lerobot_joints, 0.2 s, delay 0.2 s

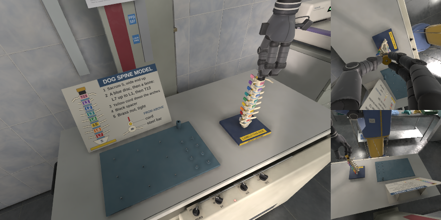R joints 148 51 -132 126 -76 30 8, 588 -334 307, 0 0 -100, -85 53 0, 13, tips 0 -20 176, 15 14 176, -15 17 177. Torso joints 655. Base. Camera 264 183 616, 69 -27 -67, -44 -89 -9
{"j1.pos": 147.7, "j2.pos": 50.6, "j3.pos": -132.2, "j4.pos": 125.8, "j5.pos": -75.7, "j6.pos": 30.4, "j7.pos": 7.7, "grip.pos": 9, "thumb_x.pos": 0.0, "thumb_y.pos": -20.0, "thumb_z.pos": 175.8, "index_x.pos": 15.2, "index_y.pos": 14.1, "index_z.pos": 175.5, "middle_x.pos": -15.2, "middle_y.pos": 17.0, "middle_z.pos": 176.6, "t1.pos": 654.7, "forward.pos": 0.0, "left.pos": 0.0, "turn_left.pos": 0.0}

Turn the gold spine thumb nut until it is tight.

{"j1.pos": 146.8, "j2.pos": 50.8, "j3.pos": -130.6, "j4.pos": 125.7, "j5.pos": -77.1, "j6.pos": 30.6, "j7.pos": 46.7, "grip.pos": 0, "thumb_x.pos": 0.0, "thumb_y.pos": -9.4, "thumb_z.pos": 171.7, "index_x.pos": 15.2, "index_y.pos": 12.7, "index_z.pos": 175.4, "middle_x.pos": -15.2, "middle_y.pos": 7.6, "middle_z.pos": 173.1, "t1.pos": 653.6, "forward.pos": 0.0, "left.pos": -0.1, "turn_left.pos": 0.0}
